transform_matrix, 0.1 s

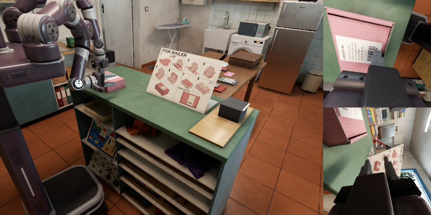R 403 -81 114, 99 7 -15, 15 1 99, 40. L 408 69 75, 1 0 -100, -100 -7 -1, 0. Base. Camera -125 -1046 551, 60 62 -50, 74 -68 4
right matrix: -0.073 0.149 0.986 0.403 0.997 0.015 0.072 -0.081 -0.004 0.989 -0.149 0.114; gripper: 0.040
left matrix: 0.072 -0.997 0.006 0.408 -0.997 -0.072 0.004 0.069 -0.003 -0.006 -1.000 0.075; gripper: 0.000
base: 0.000 0.000 0.000

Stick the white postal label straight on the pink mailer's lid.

left matrix: 0.072 -0.997 0.006 0.408 -0.997 -0.072 0.002 0.069 -0.002 -0.007 -1.000 0.070
